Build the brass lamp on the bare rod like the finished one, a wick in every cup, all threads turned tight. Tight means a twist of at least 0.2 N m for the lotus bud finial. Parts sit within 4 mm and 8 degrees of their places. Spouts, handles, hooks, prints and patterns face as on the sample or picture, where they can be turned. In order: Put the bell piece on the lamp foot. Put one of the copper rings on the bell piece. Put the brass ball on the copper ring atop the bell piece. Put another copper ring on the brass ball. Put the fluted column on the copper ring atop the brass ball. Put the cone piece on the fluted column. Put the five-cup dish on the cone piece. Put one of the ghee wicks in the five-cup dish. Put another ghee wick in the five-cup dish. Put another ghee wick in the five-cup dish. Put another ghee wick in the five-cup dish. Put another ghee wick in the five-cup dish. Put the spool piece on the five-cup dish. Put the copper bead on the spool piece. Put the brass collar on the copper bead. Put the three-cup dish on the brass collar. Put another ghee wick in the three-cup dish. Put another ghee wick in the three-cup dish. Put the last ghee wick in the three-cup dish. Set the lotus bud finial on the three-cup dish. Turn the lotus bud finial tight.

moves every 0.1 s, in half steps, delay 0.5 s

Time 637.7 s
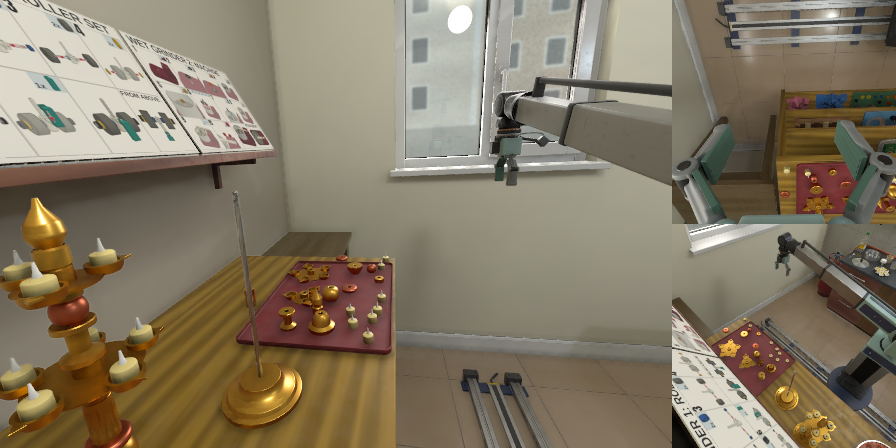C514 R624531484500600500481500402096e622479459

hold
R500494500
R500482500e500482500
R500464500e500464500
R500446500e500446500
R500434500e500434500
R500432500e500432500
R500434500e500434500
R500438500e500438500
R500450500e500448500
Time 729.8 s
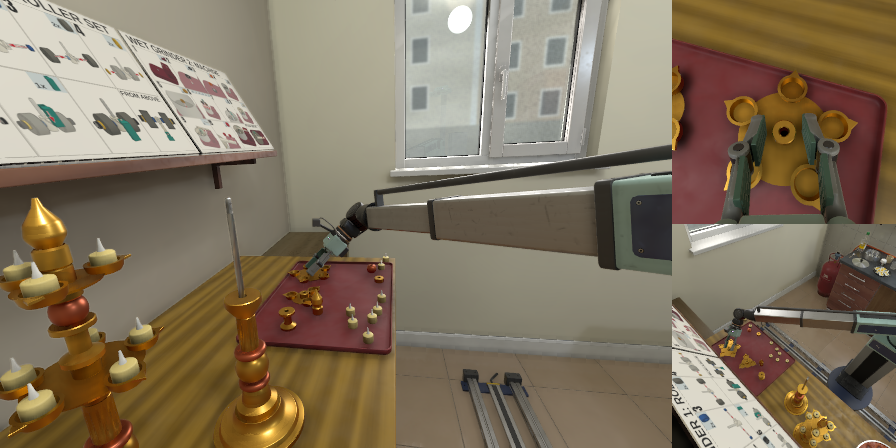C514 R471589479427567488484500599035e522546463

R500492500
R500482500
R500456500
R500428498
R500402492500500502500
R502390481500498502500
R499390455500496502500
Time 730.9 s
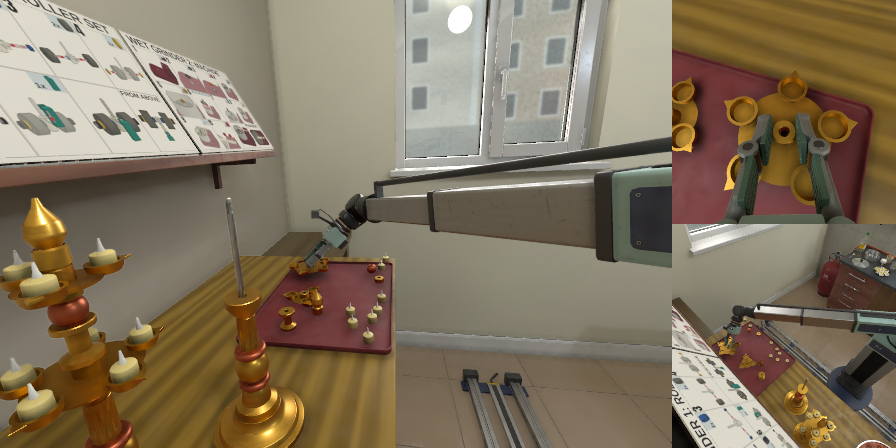C514 R471579479427567488484500599024e522535462

R492416381499488502500
R494418380499488502500
R493418378499488502500
R493416376500488500500
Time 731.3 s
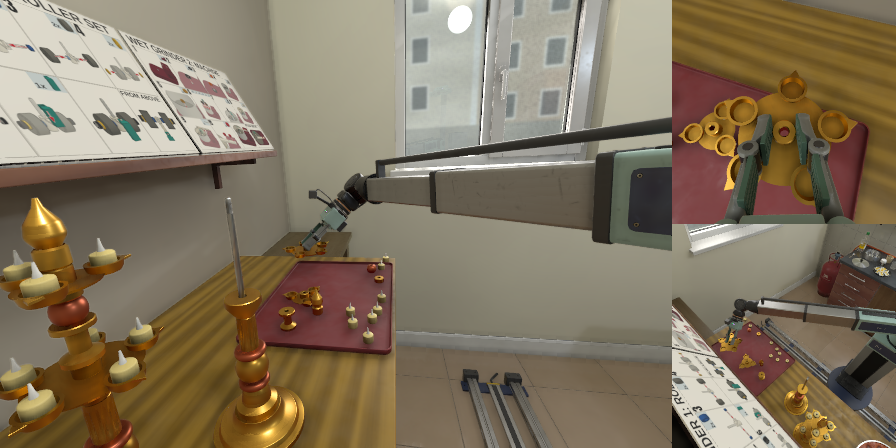C514 R471563468428567485480500598024e522521451

R493416376500488500500
R493414376500488500500
R493418376500488500500
R493418378500490502500
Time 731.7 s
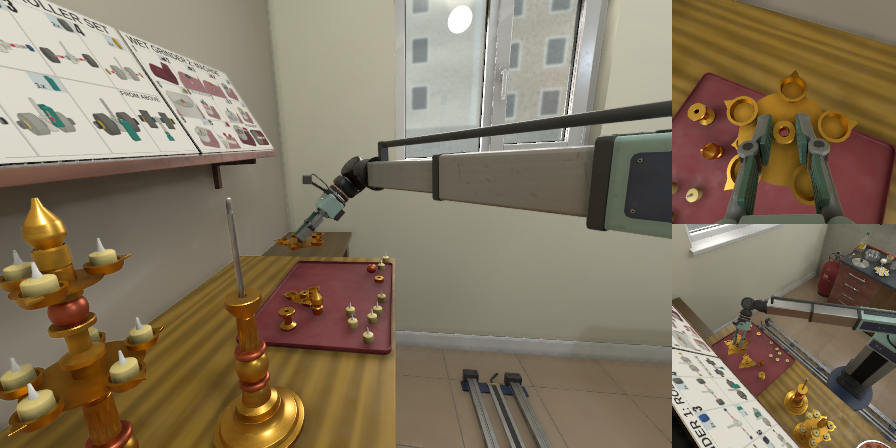C514 R469550448428567481474500597024e521510435

R493418378499490502500
R494418380499490502500
R494418380498488500500
R491416379500488500500
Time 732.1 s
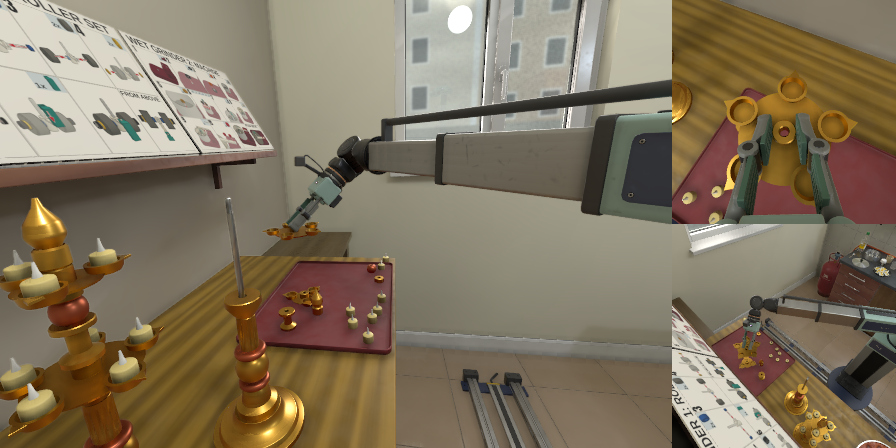C514 R468537428430567476468500595024e520498418

R493416376500488500500
R493416376500488502500
R493416378500488502500
R493418378499488502500
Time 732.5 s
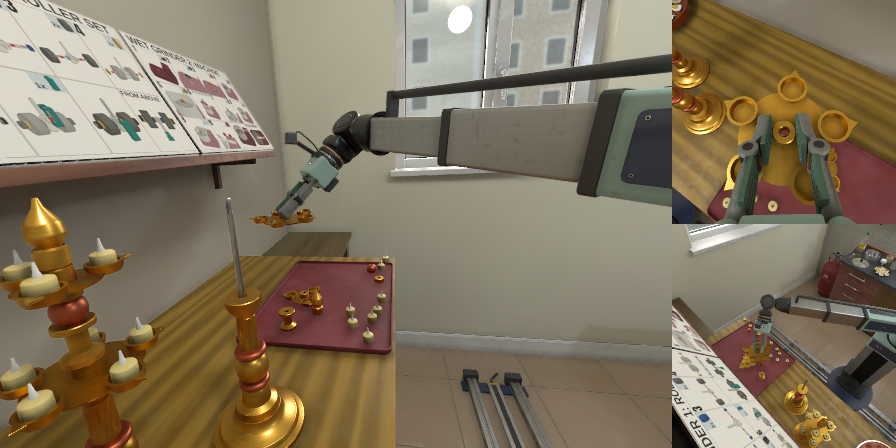C514 R467524409431567472462500593024e519487401

R494418380498488500500
R493418378498488500500
R494420380500490500500
R494430382500490500500
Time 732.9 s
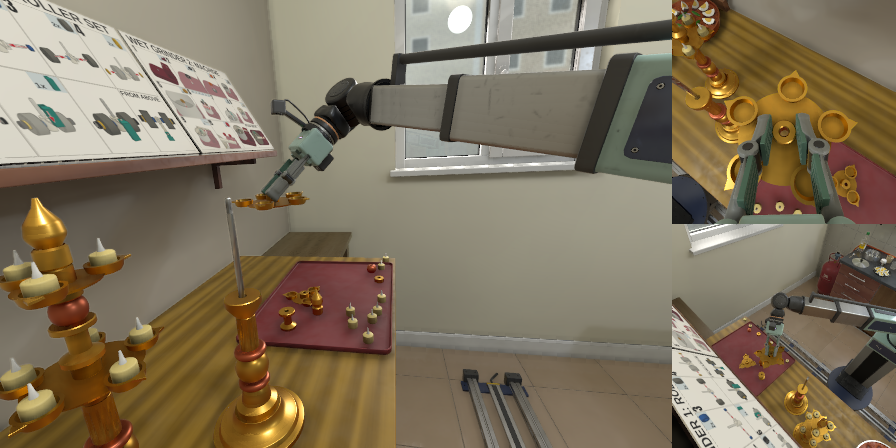C514 R465511389433567468456500590024e517476385

R494446388500490502500
R495480402
R495516419
R497542443498498500500
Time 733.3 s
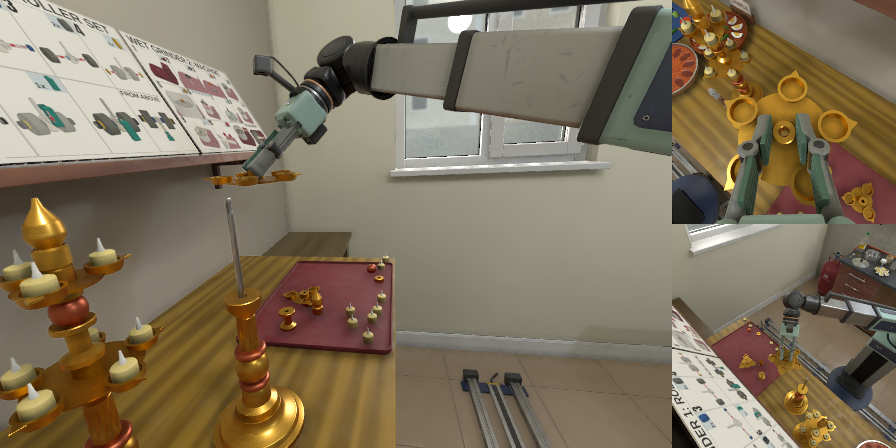C514 R464498369436567463451500587024e516465369

R500554465
R500546484
R502532493
R501514498
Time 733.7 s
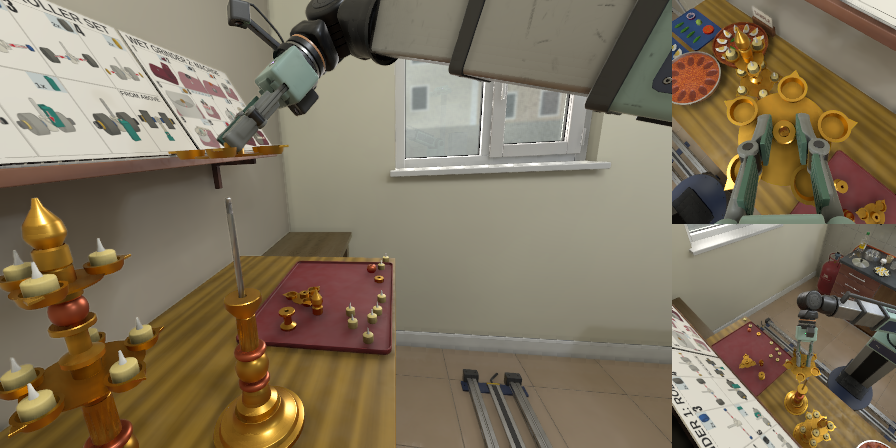C514 R463491352437567461447499584024e515462355

hold
hold
hold
R502502500
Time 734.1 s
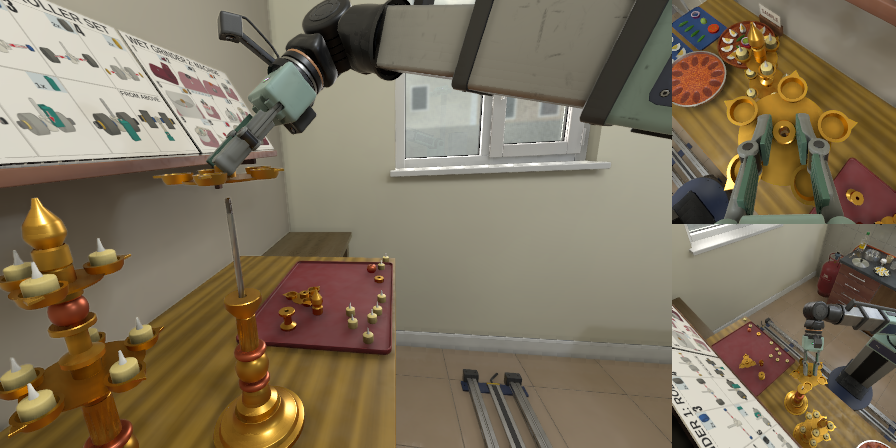C514 R462499346438567460446500584024e515469351

R502508500
R502512500
R502514501
R502512501
R502510501
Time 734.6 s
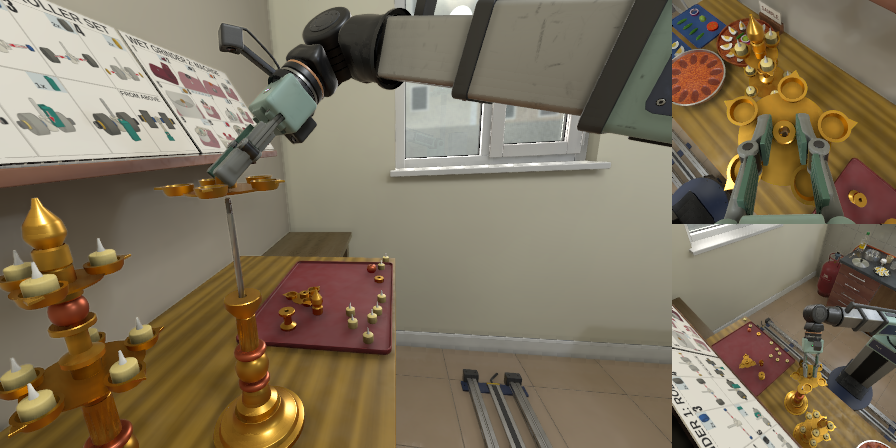C514 R462501345438567460446500584024e515470351

hold
hold
hold
hold
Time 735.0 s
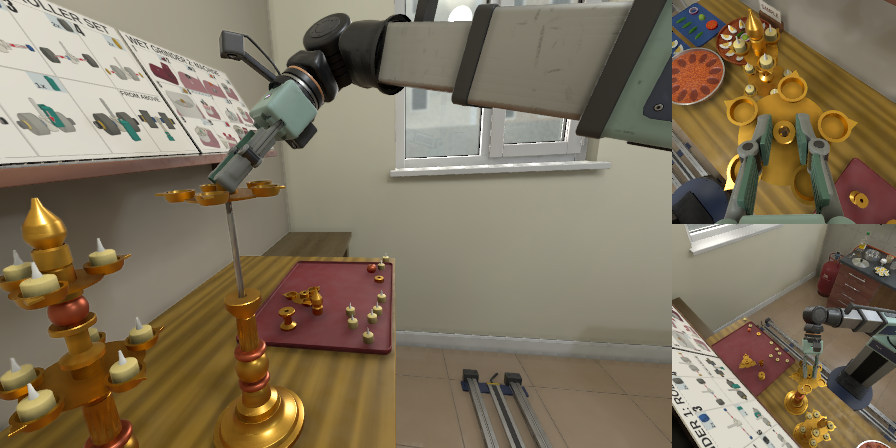C514 R462503345438567460446500584024e515472351

R502508500
R502524500
R502552500
R502578501
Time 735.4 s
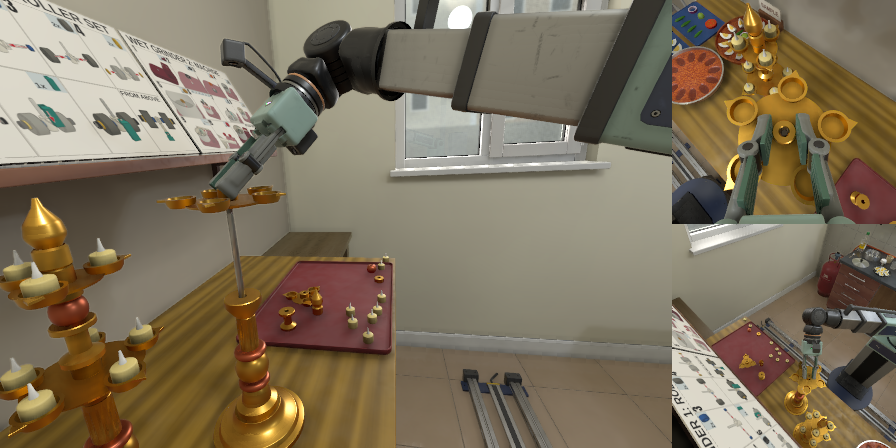C514 R462505345438567460446500584024e515473351

R502596501
R502606501
R502604500
R502596500
R502574500
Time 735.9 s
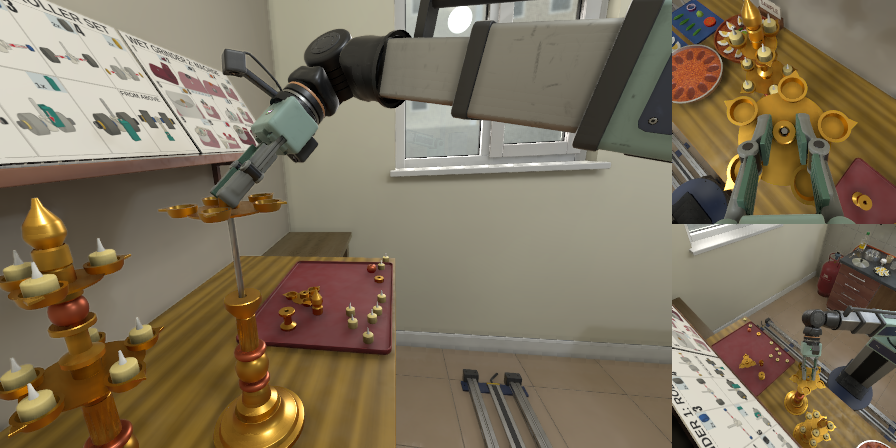C514 R462510345437567460446500584024e515479351

R502552500
R502530500
R502516500
R502506501
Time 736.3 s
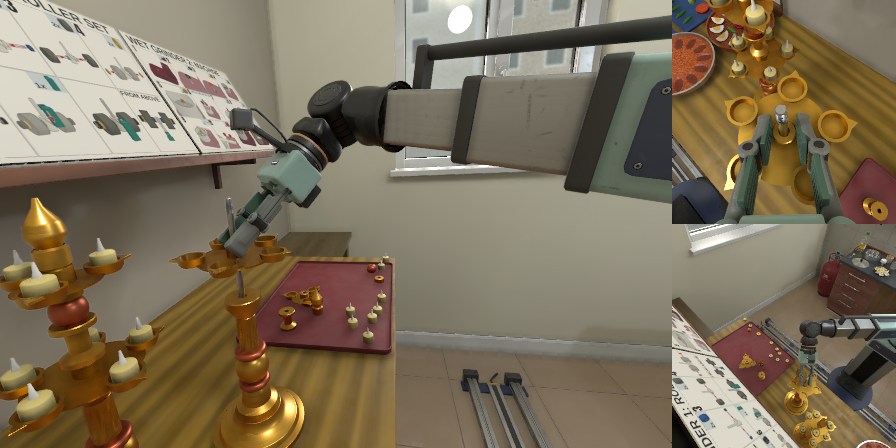C514 R462527345437567460446500584024e516494351

hold
hold
R500498500
hold
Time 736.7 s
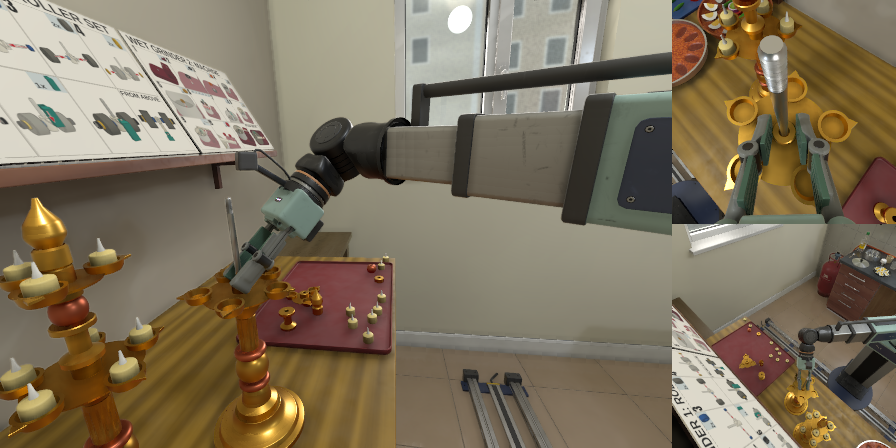C514 R462536345438567460446500584024e516500351

hold
hold
R500500500500500500514
hold
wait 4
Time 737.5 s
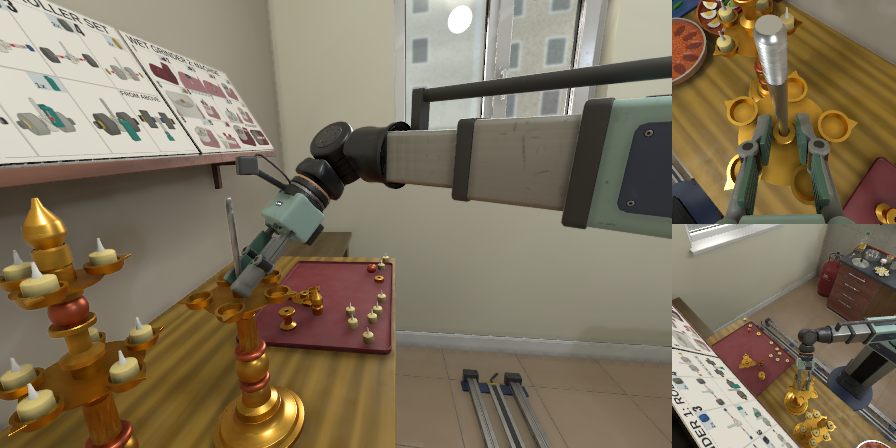C514 R462537345438567460446500584024e516500351

R507494504
R514486509
R529470518
R540460527500500500496
R550460545
R557472564
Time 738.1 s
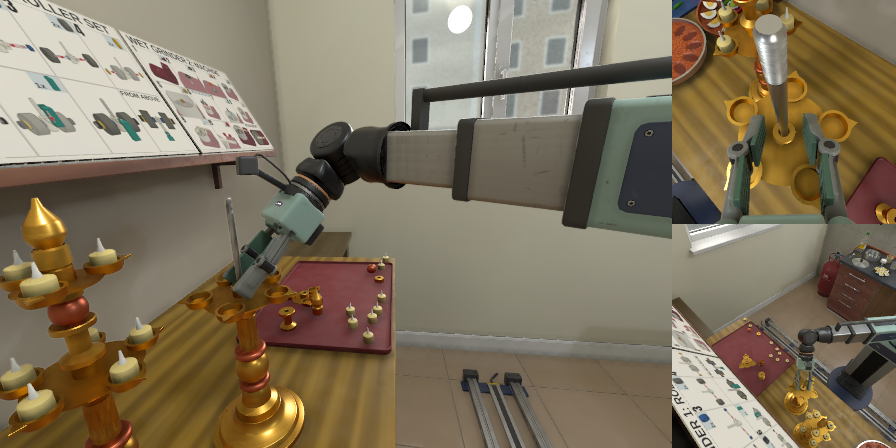C514 R462537345438567460446500584038e516500351

R558494585
R556516604
R555534616500502500500
R554542623
